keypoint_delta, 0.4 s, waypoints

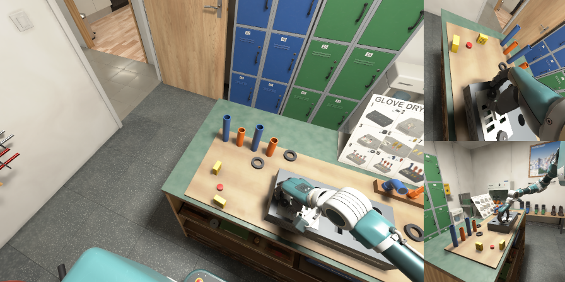R 239 623 231, 1 100 -1, -43 2 90, 34, tips 15 22 124, 24 71 125, 6 72 125, -10 40 66, -21 40 59. Base. Camera 731, 0 79 62, 100 0 0

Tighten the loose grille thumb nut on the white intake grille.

R503499502519501528475500472t499500500i500500500m500500500r500500500l500500500 B500500500
